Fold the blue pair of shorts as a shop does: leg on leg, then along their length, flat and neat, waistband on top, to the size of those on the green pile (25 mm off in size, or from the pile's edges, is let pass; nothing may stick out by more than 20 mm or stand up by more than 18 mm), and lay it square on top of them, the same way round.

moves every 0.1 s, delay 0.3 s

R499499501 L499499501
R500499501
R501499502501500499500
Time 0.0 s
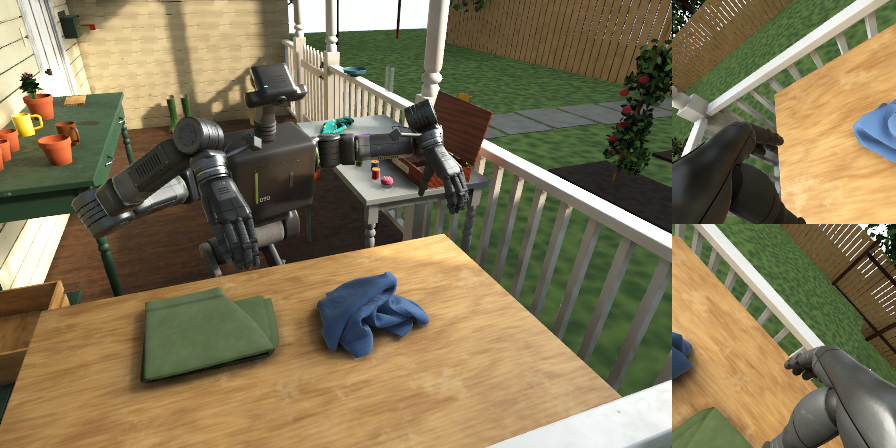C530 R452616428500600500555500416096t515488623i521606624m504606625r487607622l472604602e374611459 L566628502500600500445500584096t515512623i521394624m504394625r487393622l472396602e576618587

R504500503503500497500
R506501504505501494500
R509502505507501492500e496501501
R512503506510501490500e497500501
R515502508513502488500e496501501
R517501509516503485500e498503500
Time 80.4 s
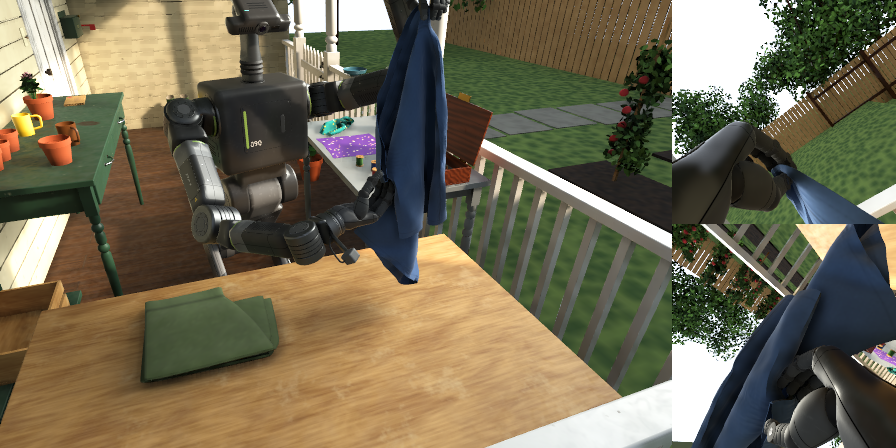C530 R525598465551423539556564553038t515521624i521573625m504573625r488574622l472576609e426634483 L542518482520577439476564573000t515452621i523442627m505442625r487450622l472448609e555562562

hold
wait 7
R497498501l500499500
R496497502r500499500l500498500
R495495503t500505500i500498500m500499500r500495500l500494500
R495494504t500510498i500495499m500497499
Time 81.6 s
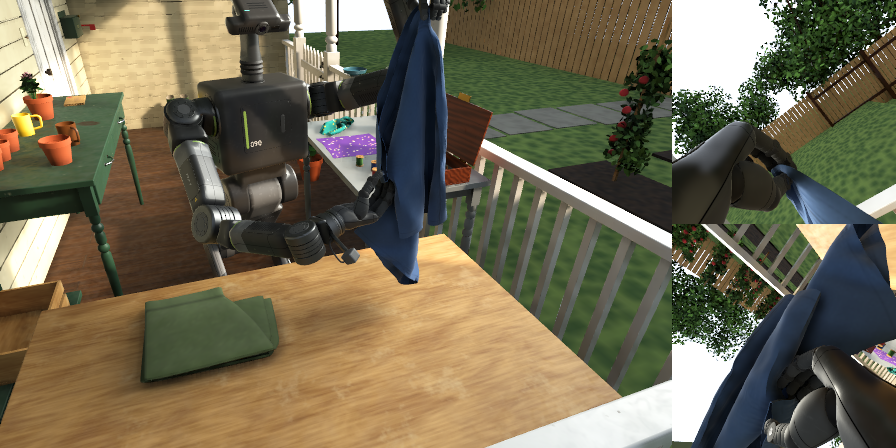C530 R525597465551423539556564553038t515521624i521573625m504573625r488574622l472576609e426634483 L543518482520577439476564573000t515452621i523442627m505442625r487450622l472448609e555562562

R495494504t501515497i500492499m500496499r500495500
R496495503t501509498i500494499m500496499r500496500l500497500
Rt500502500i500498500m500498500l500497500
Rt499497501m500498500r500497500l500497500
Rt499496502m500499501r500497500l500497500
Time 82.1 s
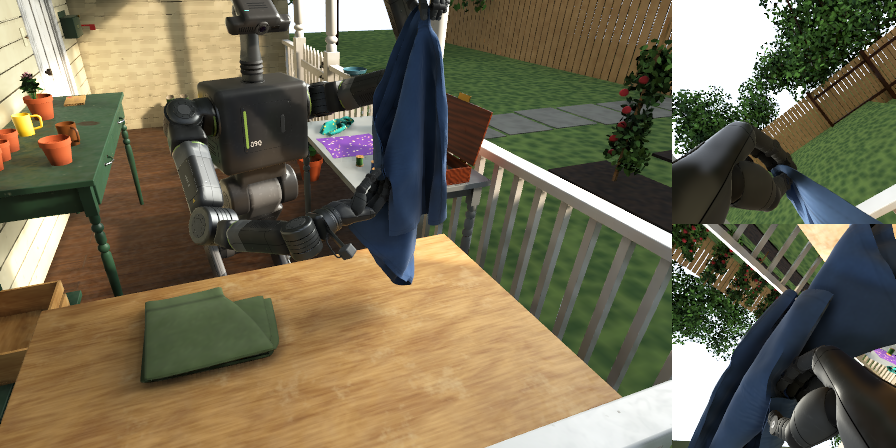C530 R523595467551423539556564553020t516533622i521567624m504570624r488568622l472570609e424635483 L542518482520577439476564573000t515452621i523442627m505442625r487450622l472448609e555562562

Rt500496501
Rt500497501i500501501
Rt500497501r500501500l500501500
Ri500500501m500499500r500504500l500504500
hold
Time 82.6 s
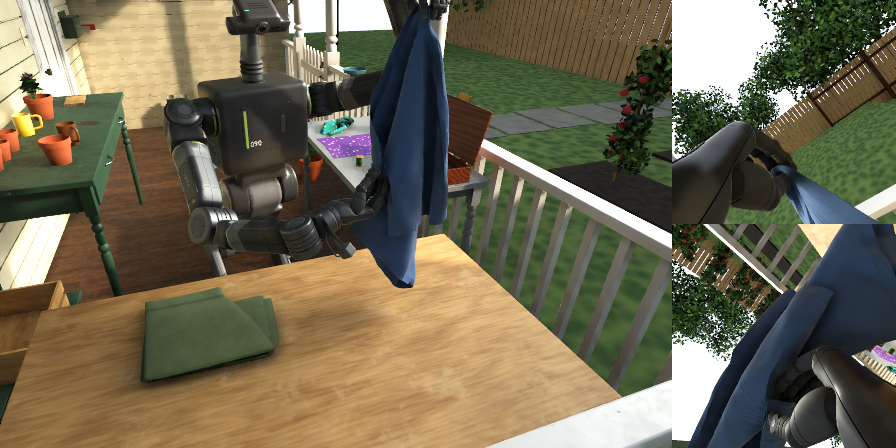C530 R523595467551423539556564553024t515529624i521567625m504568625r488564622l472566609e424635483 L543518482520577439476564573000t515452621i523442627m505442625r487450622l472448609e555562562

Rt500502500i500497500m500497500r500500499l501500500
Rt500506499i500496499m500499500r500495500l500495500
Rt501516496i500492498m500496499r500494500l500494500
Rt502522493i499489497m500495498r500495500
Rt502519493i499490497m500494498l500498500
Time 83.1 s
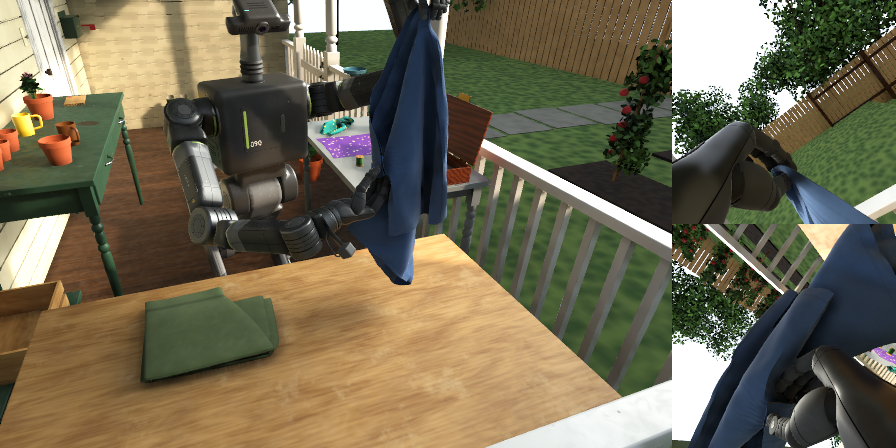C530 R523595467551423539556564553022t515529624i521565625m504566625r488566621l473567609e424635483 L543518482520577439476564573000t515452621i523442627m505442625r487450622l472448609e555562562

Rt502518492i499489496m500494498r500498500l500498500
Rt502519491i500488495m500494498r500498500l500498500
Rt503523488i500484494m500493498r500498500l500498500
Rt504524487i500483494m500493498r500497500l500498500
Rt504524486i499481493m500493498l500498500
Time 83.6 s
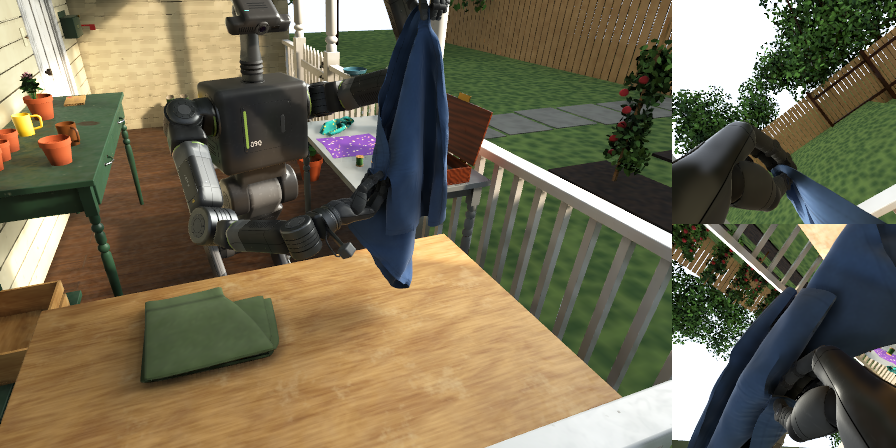C530 R523595467551423539556564553000t516544620i520559624m504560623r488560622l472562609e424635483 L543518482520577439476564573000t515452621i523442627m505442625r487450622l472448609e555562562

Rt504524486i498480492m501492497r500497500l500497500
Rt504524486i497480492m501492497r500497500
Rm501492497l501498500
Ri497479491m500492497
Rt504524486m500492497r500499500l500499500
